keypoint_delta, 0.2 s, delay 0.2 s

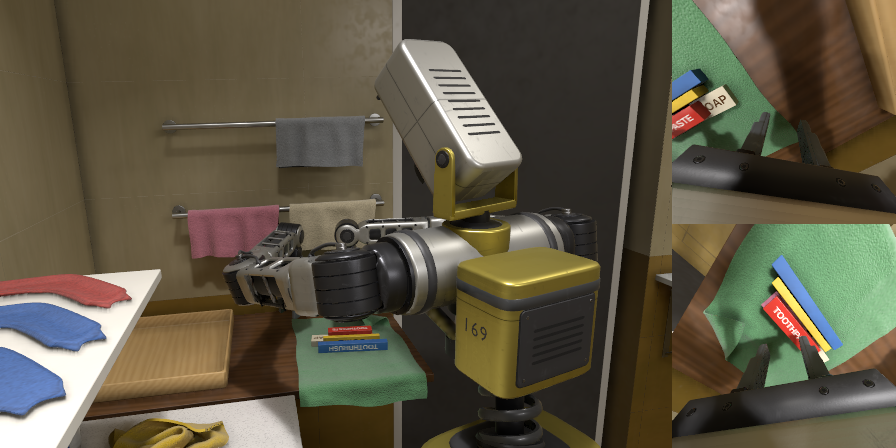R 18 494 1132, 0 100 0, -40 0 -92, 42. L -138 499 1169, -6 99 8, -77 -10 62, 39. Base. Camera 571, -1 23 97, 100 3 0

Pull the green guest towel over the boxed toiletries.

R514498516520499499482500503 L509503510475494493500501519 B500500500
